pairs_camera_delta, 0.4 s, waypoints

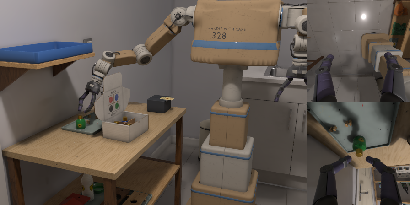R -352 35 1632, -39 91 -14, 70 20 -68, 35, tips 0 -26 146, 0 26 146. L 586 -8 1349, 0 96 27, -93 -10 36, 126, tips 0 75 146, 0 -74 147. Base. Camera 574, 0 -96 -27

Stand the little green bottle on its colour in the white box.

R: position x=-7 y=-2 z=-8 rotation rx=+0.0 ry=+0.0 rz=+0.2 thumb thumb_x=+0 thumb_y=+0 thumb_z=+0 index index_x=+0 index_y=+0 index_z=+0 | L: position x=+1 y=+0 z=+0 rotation rx=+0.0 ry=+0.0 rz=+0.1 | base forward=+0 left=+0 turn_left=+0.0
